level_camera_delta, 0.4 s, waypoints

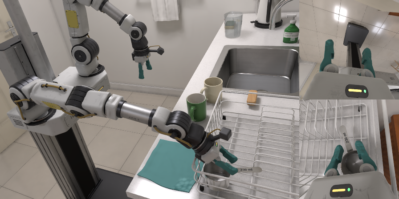R 144 589 500, 71 67 -24, -25 -8 -97, 30. L -104 537 1039, 0 100 0, -41 0 -91, 72. Camera 690, -9 55 83, 99 15 0

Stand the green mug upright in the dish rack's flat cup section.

R469455526500500499491 L500500500
